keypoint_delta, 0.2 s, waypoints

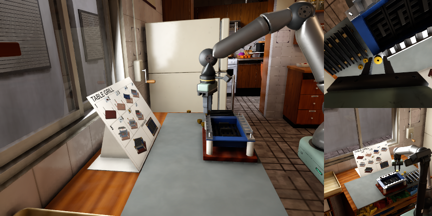R 189 285 900, 0 100 0, -56 0 -83, 29. Base. Camera 410, -1 29 96, 100 5 0

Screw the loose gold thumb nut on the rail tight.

R500501499498499487503499514 B500500500
